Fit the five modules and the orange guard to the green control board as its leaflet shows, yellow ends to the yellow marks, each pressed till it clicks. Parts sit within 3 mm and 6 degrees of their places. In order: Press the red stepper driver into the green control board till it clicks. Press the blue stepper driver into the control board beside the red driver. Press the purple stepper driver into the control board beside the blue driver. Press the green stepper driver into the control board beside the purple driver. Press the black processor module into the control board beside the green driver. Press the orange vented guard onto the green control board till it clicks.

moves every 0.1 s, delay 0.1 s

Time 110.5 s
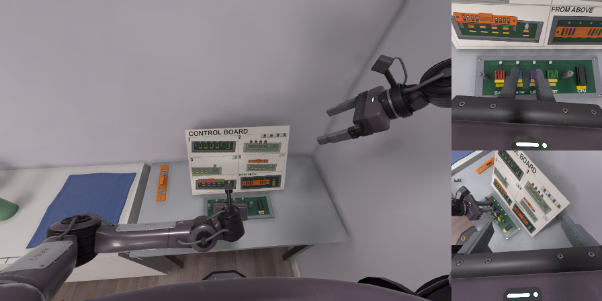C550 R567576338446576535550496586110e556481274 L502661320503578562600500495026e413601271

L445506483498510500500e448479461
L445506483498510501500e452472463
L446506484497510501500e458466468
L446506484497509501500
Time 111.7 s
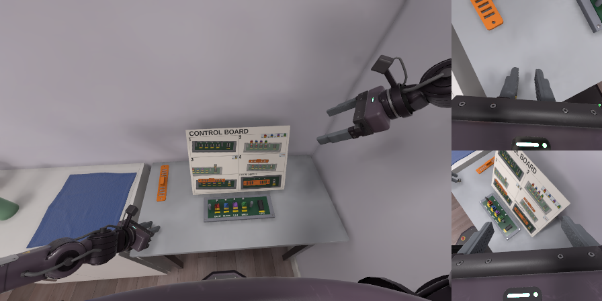C550 R567576338446576535550496586110e556481275 L431669300525584548589500454026e370557232

L491501496
hold
L501499499
hold
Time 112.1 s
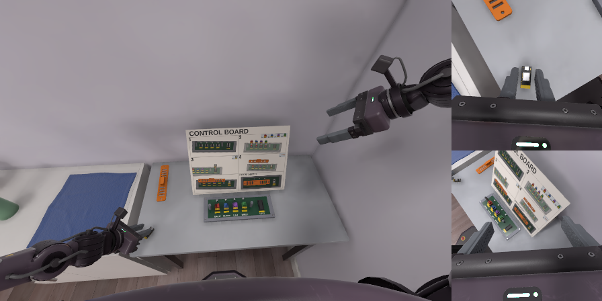C550 R567576338446576535550496586110e556481275 L426670298527585546587500450026e370554230

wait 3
L502500499
hold
L502500499
hold
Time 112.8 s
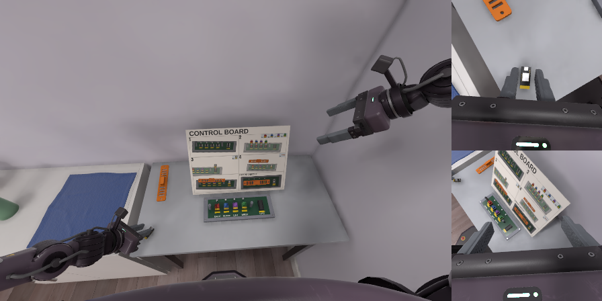C550 R567576338446576535550496586110e556481275 L426670298527585546587500451026e370555231

hold
L500507500
L500514500
L501516499
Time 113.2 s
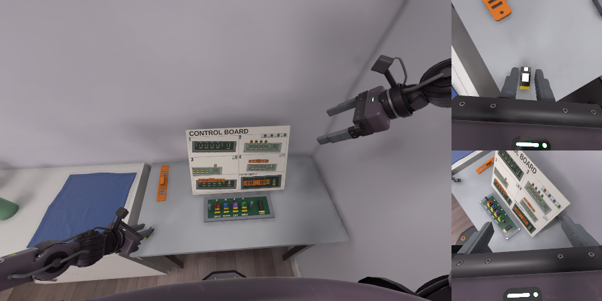C550 R567576338446576535550496586110e556481275 L426671299527585546587500450026e370556231

L501514500500500501474
L500507500
L500502499
hold
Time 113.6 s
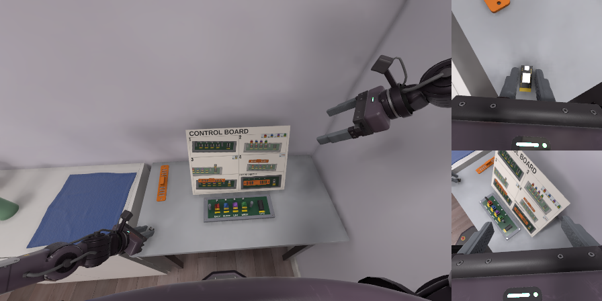C550 R567576338446576535550496586110e556481275 L426677299526585546587500450026e371560233

hold
hold
L501497499
L501487499
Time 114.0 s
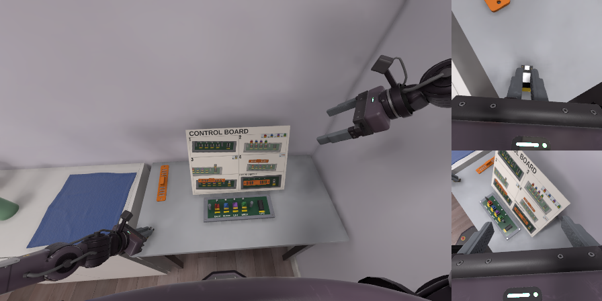C550 R567576338446576535550496586110e556481275 L426677299526585546587500450012e371560233

L502477499
L513470499500498500500
L526468500500496500500
L540477505501494500500
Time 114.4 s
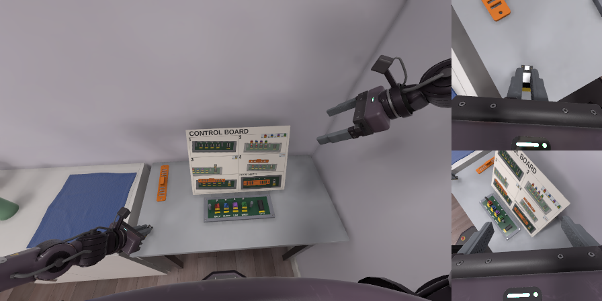C550 R567576338446576535550496586110e557481275 L430666299525585546588500452012e370555231

L551490510500492500500
L555496513500492500500
L555497514500492500500e517543535
L554498513500492500500e523543538
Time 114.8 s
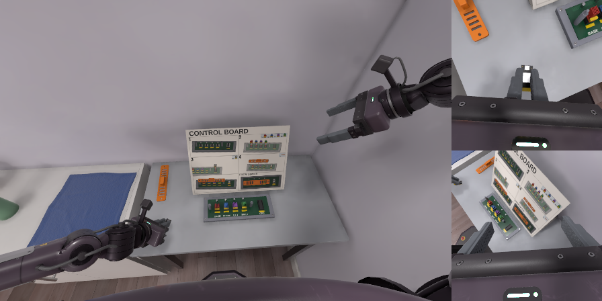C550 R567576338446576535550496586110e556481275 L452662303520585549593500463012e374571242

L554498513500492500500
L554498512500492500500
L555497513501492500500
L554498513501492500500
